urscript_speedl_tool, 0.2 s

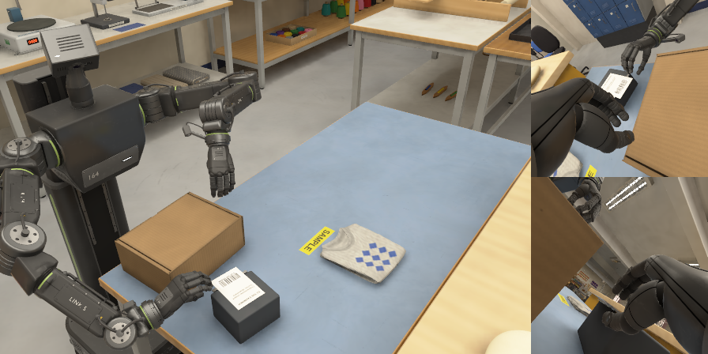R -180 802 769, 73 47 50, 39 -88 27, 26, tips 13 20 104, 17 59 105, 3 59 105, -10 59 102, -23 61 92. L -157 681 990, -9 100 -1, -18 0 98, 14, tips 12 -26 104, 18 -52 106, 3 -53 105, -11 -52 102, -23 -55 91. Base. Camera 882, -2 55 84, 100 4 0

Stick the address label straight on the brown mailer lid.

speedl(in_tool([-0.001, 0.003, 0.018, 0.00, 0.00, 0.00]), a=5) # right
rq_move(171) # right
set_thumb([0.000, 0.000, 0.000]) # right
set_index([0.000, 0.000, 0.000]) # right
set_middle([0.000, 0.000, 0.000]) # right
set_ring([0.000, 0.000, 0.000]) # right
set_little([0.000, 0.000, 0.000]) # right
speedl(in_tool([0.000, 0.000, 0.000, 0.00, 0.00, 0.00]), a=5) # left
rq_move(211) # left
set_thumb([0.000, 0.000, 0.000]) # left
set_index([0.000, 0.000, 0.000]) # left
set_middle([0.000, 0.000, 0.000]) # left
set_ring([0.000, 0.000, 0.000]) # left
set_little([0.000, 0.000, 0.000]) # left
set_base([0.000, 0.000, 0.00])
